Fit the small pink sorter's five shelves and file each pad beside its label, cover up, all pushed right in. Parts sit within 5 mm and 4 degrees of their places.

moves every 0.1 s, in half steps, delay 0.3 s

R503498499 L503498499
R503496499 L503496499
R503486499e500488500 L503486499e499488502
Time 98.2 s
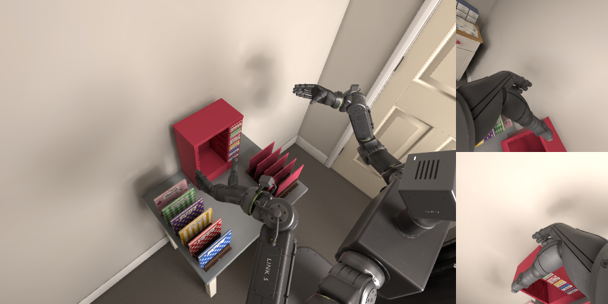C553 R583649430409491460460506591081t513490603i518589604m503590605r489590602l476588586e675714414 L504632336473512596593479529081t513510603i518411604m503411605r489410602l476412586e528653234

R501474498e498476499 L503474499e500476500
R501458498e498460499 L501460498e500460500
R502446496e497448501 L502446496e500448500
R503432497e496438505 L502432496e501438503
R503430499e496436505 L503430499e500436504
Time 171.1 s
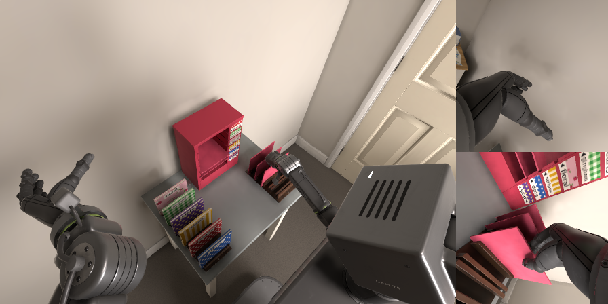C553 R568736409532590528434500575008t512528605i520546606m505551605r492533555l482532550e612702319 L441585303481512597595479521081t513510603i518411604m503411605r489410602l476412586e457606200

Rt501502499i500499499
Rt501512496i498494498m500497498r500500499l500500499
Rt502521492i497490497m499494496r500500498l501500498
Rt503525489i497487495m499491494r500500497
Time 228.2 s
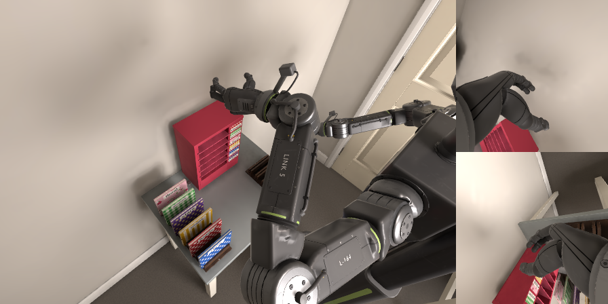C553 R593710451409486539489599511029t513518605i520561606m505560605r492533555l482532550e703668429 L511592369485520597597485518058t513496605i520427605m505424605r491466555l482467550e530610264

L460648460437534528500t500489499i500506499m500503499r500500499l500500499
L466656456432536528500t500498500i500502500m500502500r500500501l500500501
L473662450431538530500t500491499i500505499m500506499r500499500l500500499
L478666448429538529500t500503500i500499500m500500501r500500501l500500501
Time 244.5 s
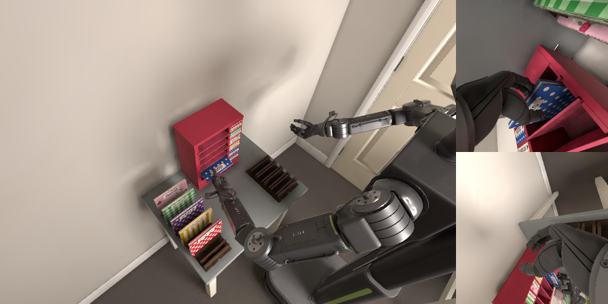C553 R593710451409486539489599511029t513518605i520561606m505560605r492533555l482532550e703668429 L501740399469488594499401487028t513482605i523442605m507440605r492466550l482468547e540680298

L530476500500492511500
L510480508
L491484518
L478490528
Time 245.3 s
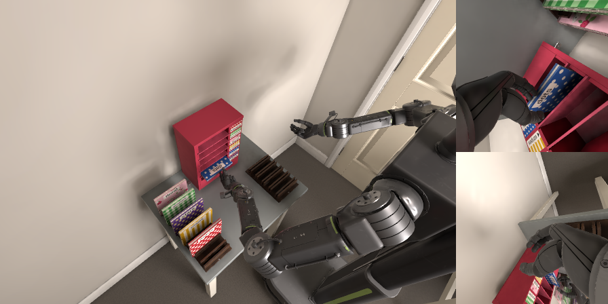C553 R593710451409486539489599511029t513518605i520561606m505560605r492533555l482532550e703668429 L509735399464485592511401488030t513482605i520440606m505440605r492466555l482467550e539679295

L492498508
hold
Li501498500
hold
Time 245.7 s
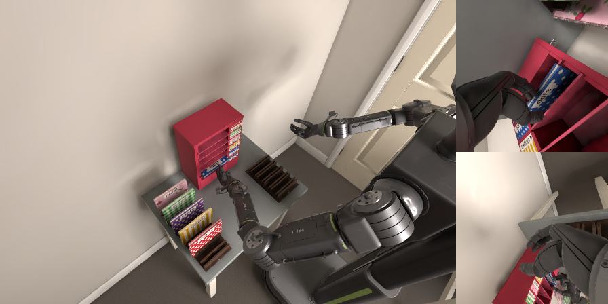C553 R593710451409486539489599511029t513518605i520561606m505560605r492533555l482532550e703668429 L506735403464485592511401488029t513482605i519441605m505440605r492466555l482467550e539679300

Li501497500
Li501496501
hold
L497496501t500503500i501493501m500497500
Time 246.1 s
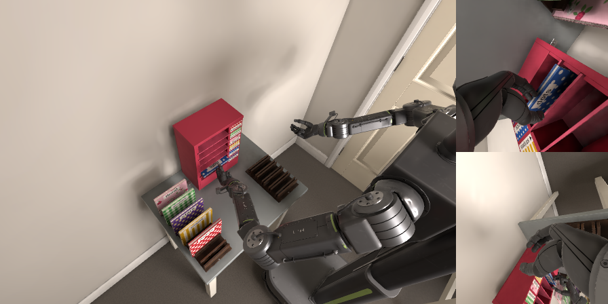C553 R593710451409486539489599511029t513518605i520561606m505560605r492533555l482532550e703668429 L505735403463486592510401489028t513482605i519442605m505440605r492466555l482467550e539679300

L505496493t500504500i502490501m500495500
L514496482503498499500t500504500i502489501
L523496466508490492500i502489501
L527494451517480481500i500496500
L525486435528464468500i499503500
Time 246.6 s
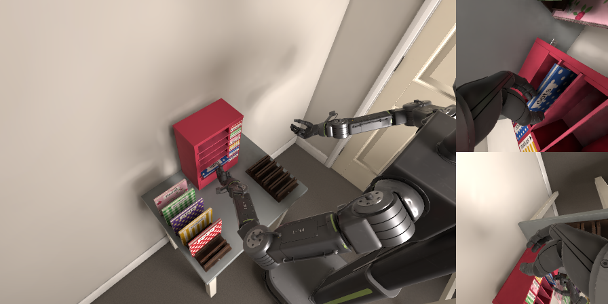C553 R593710451409486539489599511029t513518605i520561606m505560605r492533555l482532550e703668429 L505735403463485592510401488033t513484605i519440605m505437605r492466555l482467550e538679300

L522480425540450456500i499505500
L517476416551436445500e576550421
L509470411559424436500
L501468403567416428500
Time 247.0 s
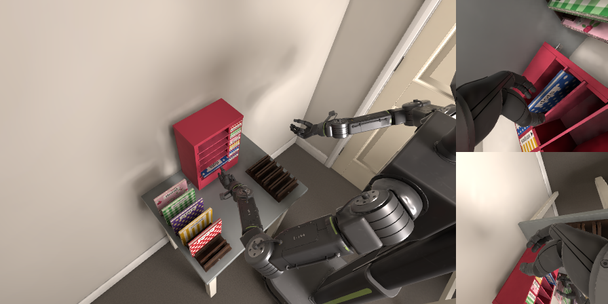C553 R592710451409486539489599511029t513518605i520561606m505560605r492533555l482532550e703668429 L508735397454483587504402483041t513486605i521431606m505435605r492466555l482467550e541681293

L496464399571408423500
L491462397574404420500
L485460394576402417500
L480462392576402417500
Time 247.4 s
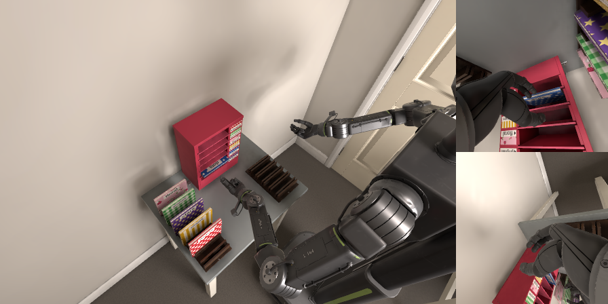C553 R593710451409486539489599511029t513518605i520561606m505560605r492533555l482532550e703668429 L510731383421482559485413454039t513486605i520435606m505435605r492466555l482467550e552688281

L475464392576402415500
L474468396576400415500
L470472399576402417500
L469480403573404418500
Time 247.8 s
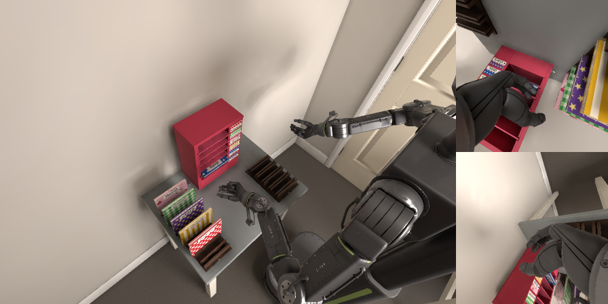C553 R593710451409486539489599511029t513518605i520561606m505560605r492533555l482532550e703668429 L507726366401509510487446417039t513486605i520435606m505435605r492466555l482467550e564692273

L469486407570408421500
L472494417565416427500
L474500427558424433500
L478504439549436444500
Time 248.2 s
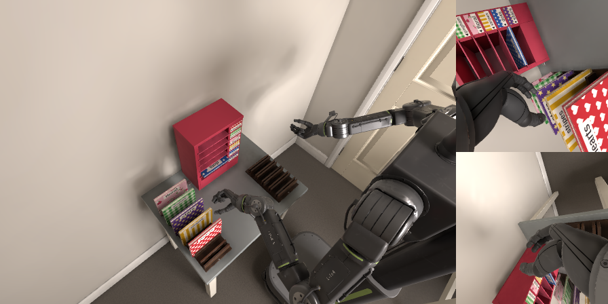C553 R593710451409486539489599511029t513518605i520561606m505560605r492533555l482532550e703668429 L503723349420555475519483403039t513486605i520435606m505435605r492466555l482467550e572694270

L481506451538450455500
L489504469525466471500
L494502482
hold
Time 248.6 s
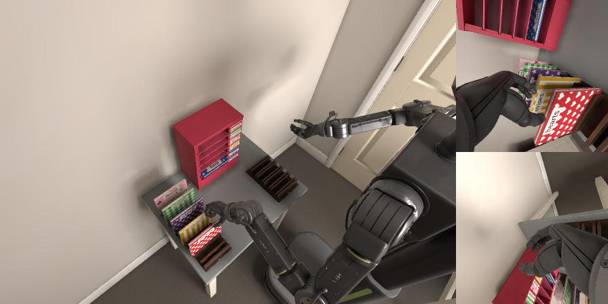C553 R593710451409486539489599511029t513518605i520561606m505560605r492533555l482532550e703668429 L500724337459587472555499417039t513486605i520435606m505435605r492466555l482467550e575695272

hold
hold
hold
hold
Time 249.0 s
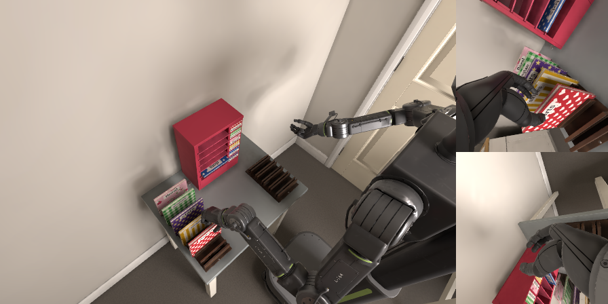C553 R593710451409486539489599511029t513518605i520561606m505560605r492533555l482532550e703668429 L498724333475594478567500425039t513486605i520435606m505435605r492466555l482467550e576696273

hold
L501500498
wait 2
L501512498t500495500i500506500m500505500
L501526498500502500500
L501544498t500495500i500506500m500505500
L502552501t500495500i500507500m500505500
L503550499t500495500i500506500m500505500
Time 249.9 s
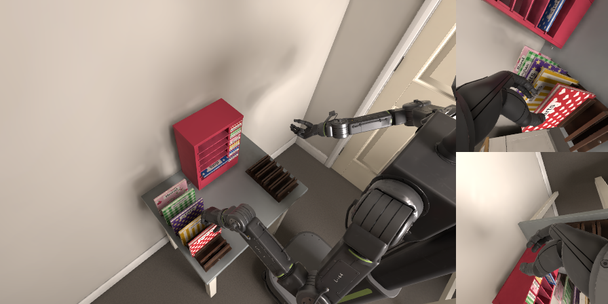C553 R593710451409486539489599511029t513518605i520561606m505560605r492533555l482532550e703668429 L498725333475594477567500426037t513486605i520436606m505436605r492466555l482467550e576696273

L503540499t500495500i500507500m500505500
L501526498t500495500i500507500m500505500
L501516498t500495500i500507500m500505500
Lt500495500i500507500m500505500
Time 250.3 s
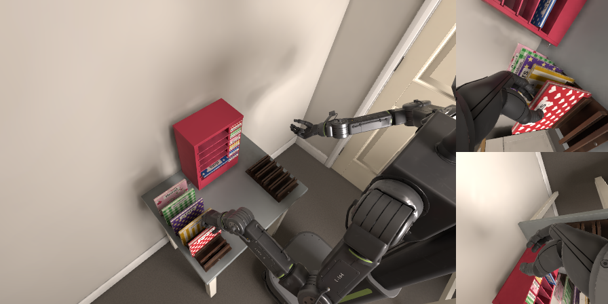C553 R593710451409486539489599511029t513518605i520561606m505560605r492533555l482532550e703668429 L498732333475594477566500425023t513479605i520444606m505443605r492466555l482467550e577697274

Lt500495500i500507499m500505500
Lt500499500i499502499m500505500
Lm500505500
Lt500499499m500505500
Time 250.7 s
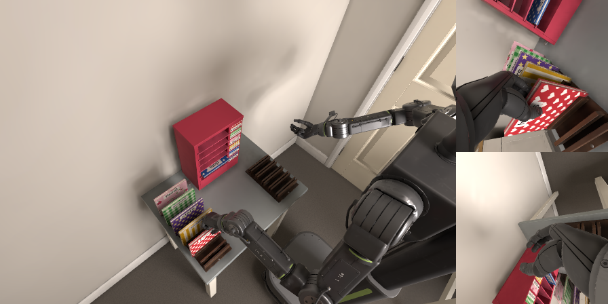C553 R593710451409486539489599511029t513518605i520561606m505560605r492533555l482532550e703668429 L498736333474594478566500425011t513474605i521452606m505449605r492466555l482467550e578697274

Lt501490497i499505498m500502498
Lt502477492i498511496m499507495r500500498l500500498
Lt504467485i497516493m499512492
Lt504466484i496518493m499515492r500500497l501500498
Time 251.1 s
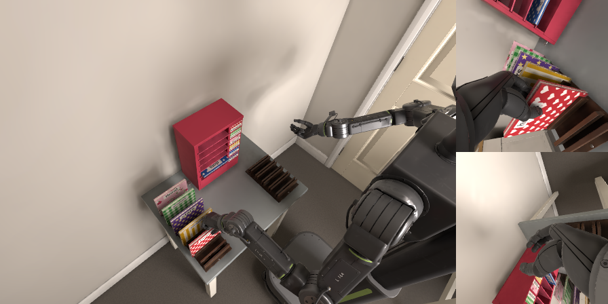C553 R593710451409486539489599511029t513518605i520561606m505560605r492533555l482532550e703668429 L498736333474594478566500425010t512475605i520453606m505453606r492466555l482467550e578697274

Li495518492l501500498
Li493517492m498514492r500500498
Lr500500498l500500498
Li497518491l501501498
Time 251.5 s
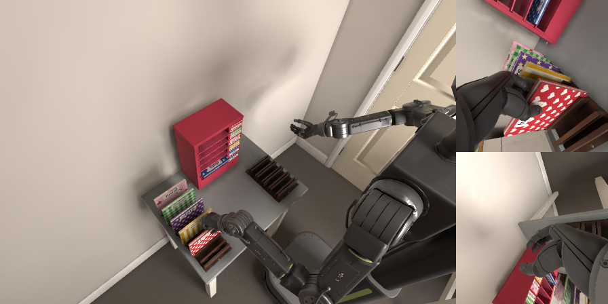C553 R593710451409486539489599511029t513518605i520561606m505560605r492533555l482532550e703668429 L498736333474594478566500425006t513472605i522454606m505453605r492466553l482467548e578697274

Ll501501499
hold
hold
hold
Lt505467483
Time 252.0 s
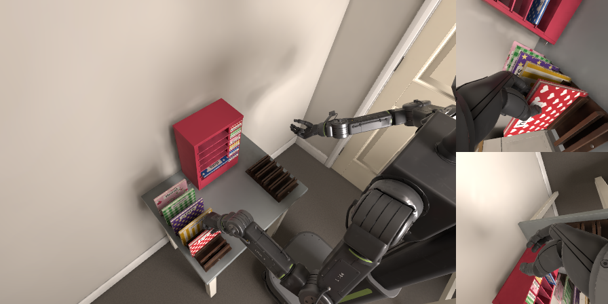C553 R593710451409486539489599511029t513518605i520561606m505560605r492533555l482532550e703668429 L498736333474594478566500425006t513472605i521454606m508454605r492467551l483468546e578697274

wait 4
L502486501
L506470502
L510446508
L515426511497502501500
L516412504493516497500
L514406497483536493500
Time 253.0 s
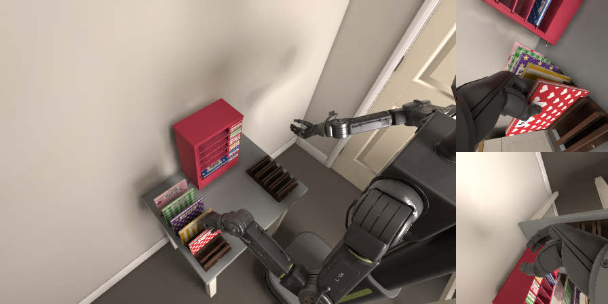C553 R592710451409486539490599511029t513518605i520561606m505560605r492533555l482532550e703668429 L499734333475594478566500425006t513472605i521454606m508454605r492467551l483468546e578697274

L508408486472560490500e391418425
L503412477460578488500e351362400
L499420471448592489500e327306396
L496428468440598495500e327270422
